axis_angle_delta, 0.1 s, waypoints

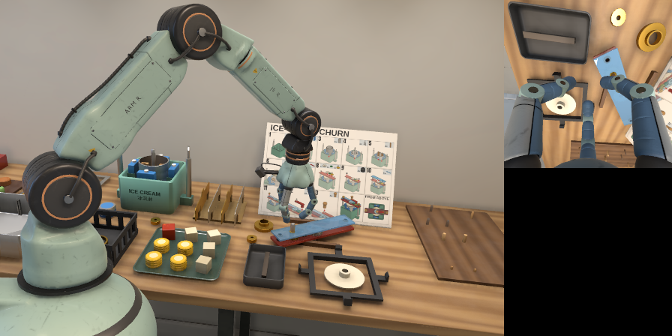R 249 -471 132, 0 0 -100, 84 -54 0, 40, tips 0 -28 147, 25 14 146, -24 14 146. Base. Camera -745 -293 679, 92 -6 -39, -4 -100 5

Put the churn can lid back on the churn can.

position: -8.1 -10.6 -3.3; rotation: -0.01 0.01 1.00 17.5; thumb: 0.0 0.0 0.0; index: 0.0 0.0 0.0; middle: 0.0 0.0 0.0
base: -0.1 0.0 0.0
